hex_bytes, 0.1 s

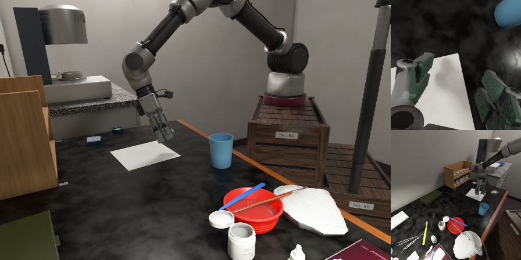R -112 305 866, 37 91 -20, 7 -24 -97, 74. Camera 376, -1 31 95, 100 3 0

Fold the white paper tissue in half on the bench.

76A7BB7D68C97656FA5E4
